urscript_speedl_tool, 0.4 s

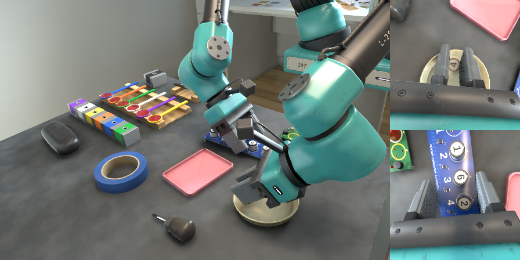R 72 408 605, 49 77 -42, -64 -1 -77, 59. L 43 393 429, -70 64 32, 42 1 91, 18. Camera 433, -6 52 85, 99 11 0

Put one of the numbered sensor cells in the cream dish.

speedl(in_tool([0.000, 0.000, 0.000, 0.00, 0.00, 0.00]), a=5) # right
rq_move(124) # right
speedl(in_tool([-0.002, -0.001, 0.001, -0.01, -0.02, -0.01]), a=5) # left
rq_move(166) # left
